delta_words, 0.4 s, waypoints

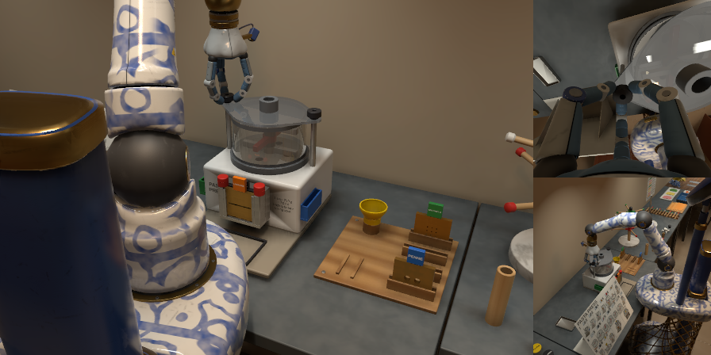R -91 393 1085, -1 100 0, 35 0 -94, 23, tips 0 -19 146, 17 9 146, -19 10 146. Base. Camera 654, -1 48 88, 100 2 0

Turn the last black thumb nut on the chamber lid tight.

R right 0 tipaway 0 open 2t500499500i502501500m499501500 B500500501
